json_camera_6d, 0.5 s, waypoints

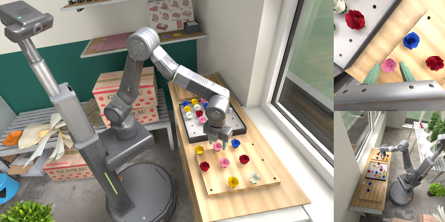R 230 149 850, 20 71 68, 79 30 -54, 52. Base. Camera 751, -12 -78 -62
{"arm": {"position": [0.230, 0.149, 0.850], "rotation": [0.586, -0.642, 0.495, 0.786, 0.302, -0.539], "gripper": 0.052}, "base": [0.000, 0.000, 0.000]}

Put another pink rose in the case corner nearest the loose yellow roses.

{"arm": {"position": [0.232, 0.167, 0.864], "rotation": [0.589, -0.640, 0.493, 0.784, 0.304, -0.542], "gripper": 0.044}, "base": [0.000, 0.000, 0.000]}
